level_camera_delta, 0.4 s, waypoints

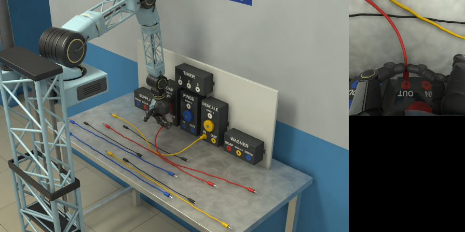R -57 1321 2292, 11 99 10, -68 1 74, 1, tips 0 -15 158, 30 118 163, 0 9 161, -30 118 163. Camera 1382, 0 48 88, 100 0 0

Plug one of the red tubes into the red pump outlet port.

R503497504500500500499t500503498i500500500m500494497r500501499
